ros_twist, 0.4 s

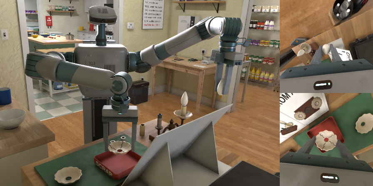R 672 22 983, 0 0 -100, -18 -98 0, 90. L 616 460 1184, 0 0 -100, 98 22 0, 34. Base. Camera 1479 -106 1473, -92 23 -31, 23 97 4

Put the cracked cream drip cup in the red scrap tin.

right_twist: {linear: {x: 0.002, y: -0.001, z: -0.084}, angular: {x: 0.00, y: 0.00, z: 0.00}}
right_gripper: {position: 0.088}
left_twist: {linear: {x: 0.000, y: 0.000, z: 0.000}, angular: {x: 0.00, y: 0.00, z: 0.00}}
left_gripper: {position: 0.031}
cmd_vel: {linear: {x: 0.000, y: 0.000}, angular: {z: 0.000}}
